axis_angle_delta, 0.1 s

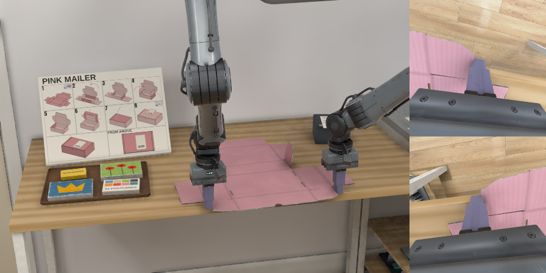R 156 -191 753, 0 -1 -100, 2 100 -1, 0. L 163 201 752, -1 1 -100, 2 100 1, 0. Base. Camera -1366 534 1585, 91 -19 -37, -22 -98 -2

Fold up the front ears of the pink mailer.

right position: 0.1 0.7 1.4; rotation: 0.98 -0.03 0.21 0.8; gripper: 0.0
left position: -0.1 -0.6 1.4; rotation: -0.94 0.00 -0.33 0.7; gripper: 0.0
base: 0.0 0.0 0.0
